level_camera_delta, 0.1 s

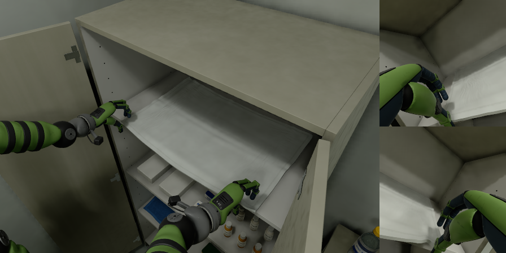R 125 665 406, 47 81 35, 65 -58 48, 46, tips 15 10 146, 23 71 144, 6 71 144. L -260 664 744, 28 82 51, -40 58 -71, 45, tips 15 -11 146, 23 -71 144, 6 -71 144. Camera 1924, -2 68 73, 100 3 0

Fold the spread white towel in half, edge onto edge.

R510529515503500497499t500501500i500499500m500499500 L513529513504501497501t500500500m500501500
